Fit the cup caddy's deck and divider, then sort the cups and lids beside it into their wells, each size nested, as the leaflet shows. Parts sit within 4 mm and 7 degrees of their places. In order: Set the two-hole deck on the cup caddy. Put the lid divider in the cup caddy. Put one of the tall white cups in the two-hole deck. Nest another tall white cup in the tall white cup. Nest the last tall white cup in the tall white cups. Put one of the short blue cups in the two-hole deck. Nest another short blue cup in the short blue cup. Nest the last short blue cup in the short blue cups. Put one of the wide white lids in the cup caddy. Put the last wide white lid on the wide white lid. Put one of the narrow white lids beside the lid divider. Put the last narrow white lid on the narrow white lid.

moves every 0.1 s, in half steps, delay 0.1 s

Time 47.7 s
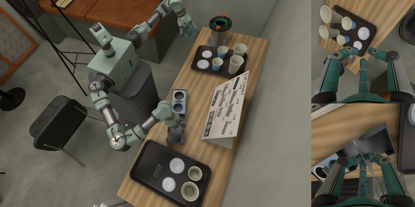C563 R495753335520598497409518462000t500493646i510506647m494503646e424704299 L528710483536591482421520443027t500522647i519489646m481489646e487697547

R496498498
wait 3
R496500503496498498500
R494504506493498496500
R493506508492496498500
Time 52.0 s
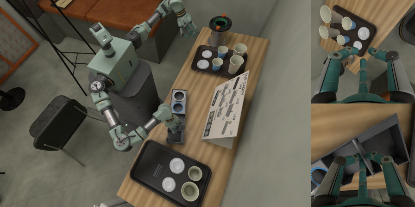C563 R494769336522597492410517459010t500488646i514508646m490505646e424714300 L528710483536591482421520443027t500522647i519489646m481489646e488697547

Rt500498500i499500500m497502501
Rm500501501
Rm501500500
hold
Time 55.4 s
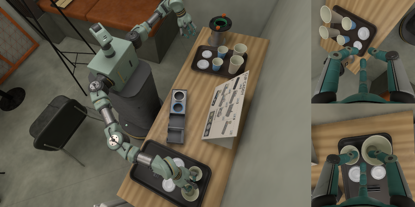C563 R510743254542588479417528452030t500477647i520511647m480512646e423700299 L528710483537591482421520443027t500522647i519489646m481489646e487697547

hold
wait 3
R497498505
hold
hold
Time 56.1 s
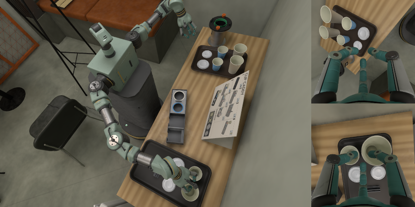C563 R510743254542588478417528452030t500477647i520511647m480512646e422700298 L528710483536591482421520443027t500522647i519489646m481489646e487697547

hold
R497508501
R497520501502502501500
R497530501
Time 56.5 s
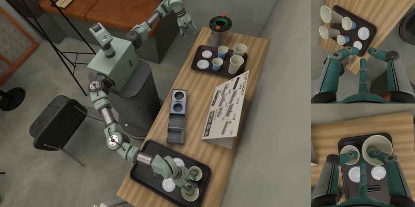C563 R510744254542588478417528452030t500477647i520511647m480512646e422700298 L528710483537591482421520443027t500522647i519489646m481489646e487697547

R497532501
R497530501
R497524501
R496514503
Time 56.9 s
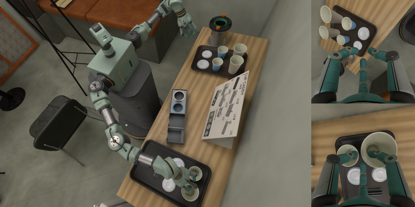C563 R510750254541588478416528453030t500477647i520511647m480512646e422703298 L528710483536591482421520443027t500522647i519489646m481489646e487697547

hold
R497498501
Rt500504500i496498500m503498500
Rt500505500i495497500m504498500
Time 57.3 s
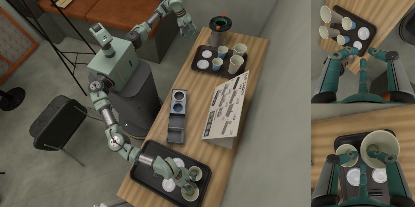C563 R510751254541588478416528453030t500477647i520511647m480512646e422704298 L528710483537591482421520443027t500522647i519489646m481489646e487697547

Rt500505500m504498500
Rt500505500i495497500m504497500
Rt500505500i495497500m504497500
Rt500505500i495497500m504497500
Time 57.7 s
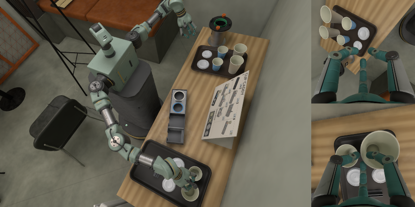C563 R510751254541588479416528453018t500483647i514508647m485509647e422704298 L528710483536591482421520443027t500522647i519489646m481489646e487697547

Rt500505500i495497500m505498500
Rt500505500i495497500m505498500
Rt500505500i495497500m505498500
Rt500505500i495497500m505497500
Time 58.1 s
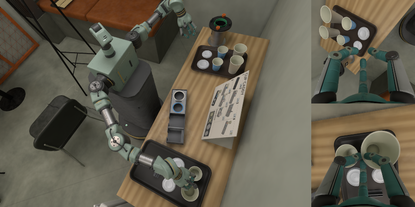C563 R510751254541588479416528453006t500489647i509505647m490506647e422704298 L528710483536591482421520443027t500522647i519489646m481489646e487697547

Rt500500499i499499499m505497500
Rt500503498i495497497m503498498
Rt500508496i488493493m508496495
Rt500513494i483490489m513494491
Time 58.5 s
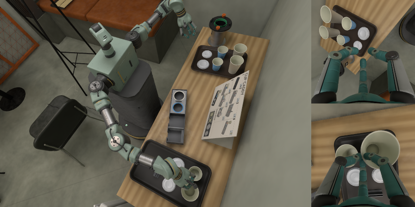C563 R510751254541588478416528453002t500491646i508505647m493504647e422704298 L528710483536591482421520443027t500522647i519489646m481489646e487697547

Rt500513493i481489487m514493490
hold
R496498503501500498500t500511494m514492490
Ri483489488
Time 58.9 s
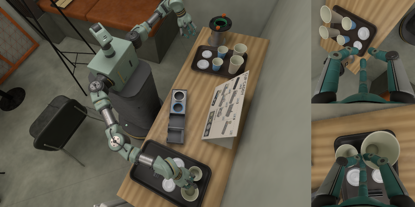C563 R510751254541588478416528453000t500493646i507504647m494503645e422704298 L528710483536591482421520443027t500522647i519489646m481489646e487697547

hold
hold
R497482501
R496464503
R492448507
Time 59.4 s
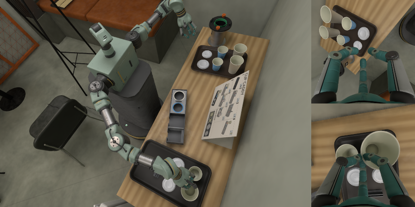C563 R510750254542588479416528453000t500493646i507504647m494502645e422703298 L528710483536591482421520443027t500522647i519489646m481489646e487697547

R481442514500498500500
R460440528500494500500e454486479
R440442542500492500500e430488470
R426446560500490500500
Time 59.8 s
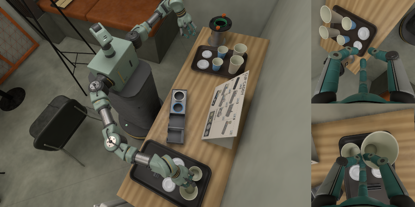C563 R507741256542588479417528452000t500493646i507504647m494502645e418700296 L528710483536591482421520443027t500522647i519489646m481489646e487697547

R424448577500490500500
R435458594500490500500
R447470608502488501500
R465482618502488501500
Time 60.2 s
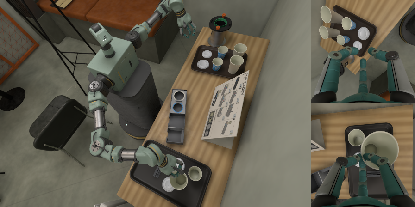C563 R494732269544588481420528447000t500493646i507504647m494502645e401697291 L528710483537591482421521443027t500522647i519489646m481489646e487697547

R475490623502488501500
R483496626502490501500
R485498627502490501500
R487498627502490501500
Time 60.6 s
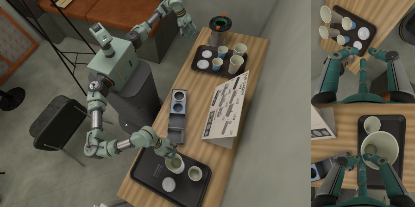C563 R490730291545588484424528441000t500493646i507504647m494502645e396697290 L528710483536591482421520443027t500522647i519489646m481489646e487697547

R488498626502490501500
R488498626502490501500
R486498625502490501500
R486498625500490500500
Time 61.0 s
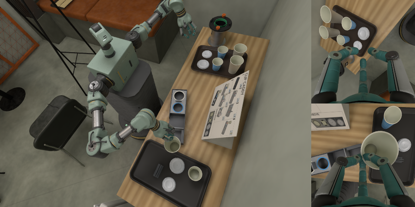C563 R488730314545588487428528437000t500493646i507504647m494502645e400696291 L528710483536591482421520443027t500522647i519489646m481489646e488697547

R487498623500490500500
R487498623500488500500
R486498625502488501500
R486498625502490501500
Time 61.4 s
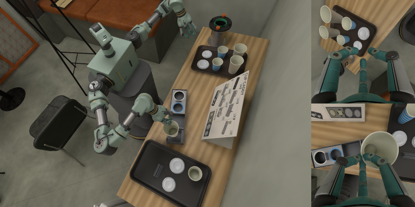C563 R486730340546588490432528432000t500493646i507504647m494502645e414693295 L528710483536591482421520443027t500522647i519489646m481489646e488697547

R486498625502490501500
R487498623500490500500
R485498622500490500500
R485498622500490500500
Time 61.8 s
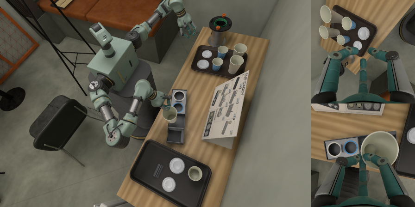C563 R484730360547588493436528428000t500493646i507504647m494502645e427690302 L528710483536591482421520443027t500522647i519489646m481489646e488697547

R484496624502490501500
R486498625502490501500
R487498623500490500500e591490600
R490498622500490500500
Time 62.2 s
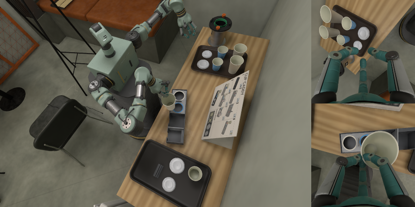C563 R482730386547588496441528424000t500493646i507504647m494502645e449685321 L528710483536591482421520443027t500522647i519489646m481489646e488697547

R499498618501488498500
R527500600503488499500
R555502574502486501500
R572506535502488501500
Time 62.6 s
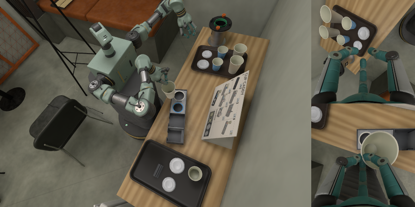C563 R485730406547588500447528420000t500493646i507504647m494502645e460684338 L528710483536591482421520443027t500522647i519489646m481489646e488697547

R571510505501490498500
R551518490
R528522490
R509518496
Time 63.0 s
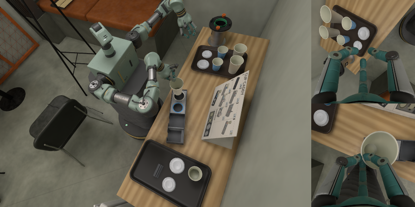C563 R496732409547588502451528418000t500493646i507504647m494502645e461687338 L528710483536591482421520443027t500522647i519489646m481489646e488697547

hold
hold
hold
hold
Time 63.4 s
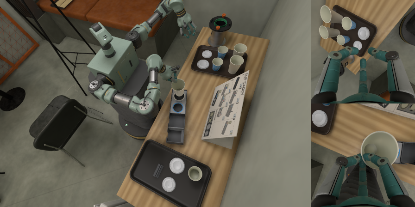C563 R497735408547588503451528417000t500493646i507504647m494502645e461689338 L528710483536591482421520443027t500522647i519489646m481489646e488697547

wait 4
R496498498
R497498496
hold
hold
hold
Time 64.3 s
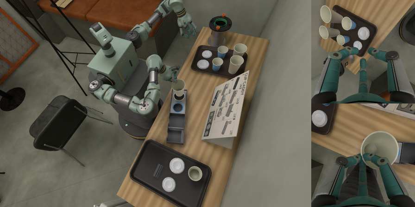C563 R497735408547588503451529417000t500493646i507504647m494502645e461689337 L528710483536591482421520443027t500522647i519489646m481489646e488697547

R497500501495500502500
R498504499491500504500
R500516500484500507500
R500528500483500506500
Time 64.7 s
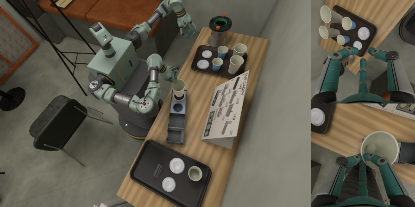C563 R497736408545589499451525416000t500493646i507504647m494502645e461688338 L528710483536591482421520443027t500522647i519489646m481489646e488697547

R499542502488500505500
R497550501e510538510
R498548499
R496540498
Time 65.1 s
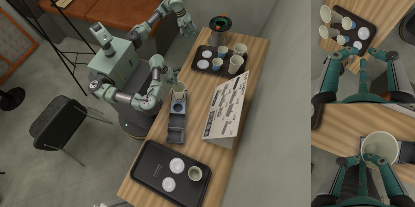C563 R498744408543590493450517415000t500493646i507504647m494502645e463690342 L528710483536591482421520443027t500522647i519489646m481489646e488697547

R496532498
R496526500e501512498
R497516501
R498506499t500509495i487492492m511495493
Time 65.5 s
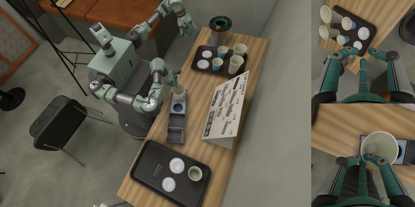C563 R498750408543590494450517415000t500493646i507504647m494502645e464695342 L528710483536591482421520443027t500522647i519489646m481489646e488697547

Rt500503499i495497498m504498498
Rt500499500i501500500m499500500
Rt500498500i502501500m498501500
Rt500497499i503501499m497502499
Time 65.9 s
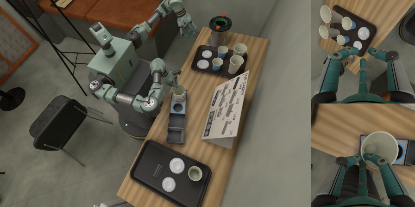C563 R498751408543590494450518415001t500491646i508505647m493503646e464695342 L528710483536591482421520443027t500522647i519489646m481489646e488697547

Rt500496499i503502499m497502499
Rt500491500i509506499m492505500
Rt500491501i508505500m492505502
Rm494505502
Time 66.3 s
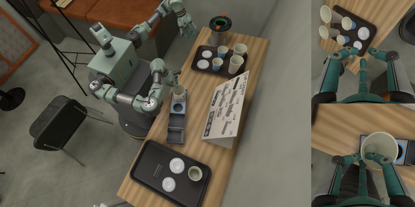C563 R498751408543590494450518415017t500483646i515509646m486507645e464695342 L528710483536591482421520443027t500522647i519489646m481489646e488697547

Rm497503501
Ri501500500
Rm499501500
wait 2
R496480500 L512502491503504499500t500501500i501499500m499499500
R496460500 L531508481505506498500
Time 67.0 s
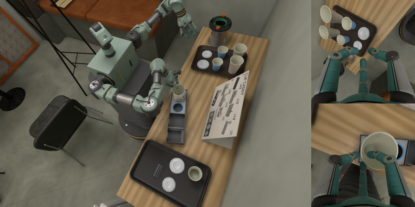C563 R498751408543590494450518415023t500480647i517510646m483510646e464695342 L528710483536591482421520443027t500522647i519489646m481489646e488697547

R498440499 L549516470506510497500
R497432494t500498500i502501500m498501500 L561518463507512495500
R491440470497500501500 L574524456511516492500
R483454440496498503500t500498500 L584526451513518493500
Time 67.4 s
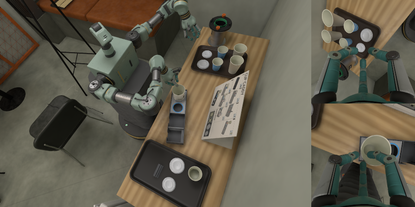C563 R498742408543590494450518415024t500480647i518510646m483510646e463688342 L536713478537591483418523448029t500523647i520489646m481488646e493697542

R473472408495498502500 L592530445514520492500
R469480387495498502500 L595530443514520492500
R465486378494498503500e430500400 L598532442515520490500
R466488376494498503500 L598532442514520492500
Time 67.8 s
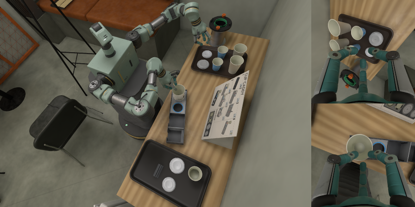C563 R494736393542590491451515414028t500478647i519511646m481511646e455683330 L553719469538591486413531460030t500523647i520489646m480488646e502699532

R466488376494498503500 L597532444514520492500
R466486376494498503500 L599530445514520492500
R464486375493496505500 L597530444515522490500
R465488373493498505500 L597530444515522490500
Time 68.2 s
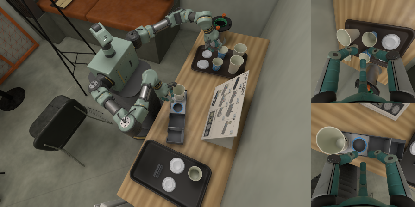C563 R488734370540591489452511413028t500478647i519511646m481511646e439683312 L571725459541591489411537475030t500523647i520489646m480488646e511700518

R465488373494498503500 L596530446515520490500
R465486373492498502500 L593530446514518492500
R466486376492498502500 L587528450511518492500
R466486379494498503500 L577528456511516492500
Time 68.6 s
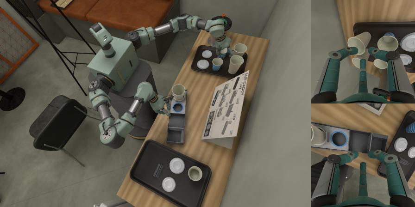C563 R482732347538591486454506412028t500478647i519511646m481511646e418683299 L589731449544590492410543490030t500523647i520489646m480488646e517700502

R469488387494498503500 L557532467508512493500
R471490399495498502500 L537538479506508494500
R476490423495498502500 L519540490
R483492447e471504495 L508536498e499466497
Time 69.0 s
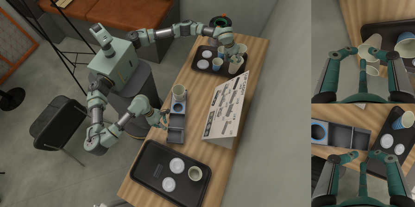C563 R476731326537591483455502411028t500478647i519511646m481511646e400684292 L601738442546589494411546501030t500523647i520489646m480488646e520702488

R492494473e484506496 L500522500
hold
hold
hold
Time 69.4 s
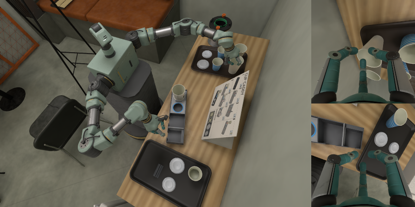C563 R474730319537591482455500410028t500478647i519511646m481511646e394686291 L602743441547588494412547501030t500523647i520489646m480488646e520698489

hold
R497498501
R497498501
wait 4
R499498502
R501498503
hold
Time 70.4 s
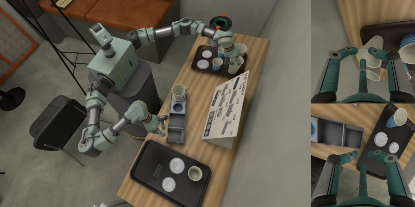C563 R474730319537591482455500411028t500478647i519511646m481511646e394685291 L602743441547588494412547501030t500523647i520489646m480488646e520698489

hold
hold
L498508504500502500500
L498518504
L498528504
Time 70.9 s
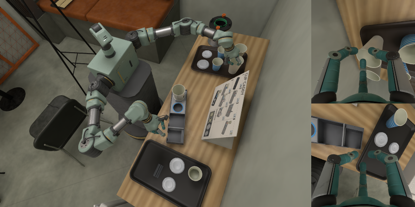C563 R474730319537591482455500411028t500478647i519511646m481511646e395685291 L602744441547588493412547502030t500523647i520489646m480488646e520699490

L499530502
L497530501
L497524501
L497514501
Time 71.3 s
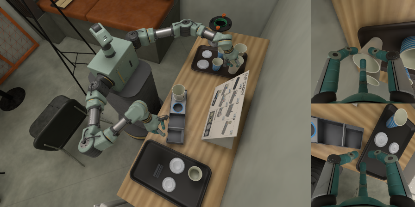C563 R474730319537591482455500411028t500478647i519511646m481511646e395685291 L603750441547588493412547502030t500523647i520489646m480488646e520702490

hold
hold
Lt500496500i497502500m503502500
Lt500495500
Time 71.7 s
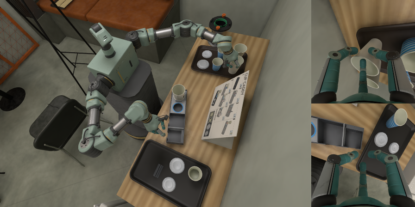C563 R474730319537591482455500411028t500478647i519511646m481511646e395685291 L603751442547588493412547502030t500523647i520489646m480488646e520702490

Lt500495500i497502500m503502500
Lt500495500i496502500m503502500
Lt500495500m503502500
Lt500495500i496502500m503502500
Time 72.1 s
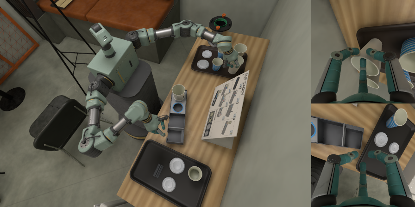C563 R474730319537591482455500411028t500478647i519511646m481511646e395685291 L603751441547588493412547502020t500516647i516491646m484491646e520702490

Lt500495500i496502500m504502500
Lt500495500i496502500m504502500
Lt500495500i496502500m504502500
Lt500495500i496502500m504502500
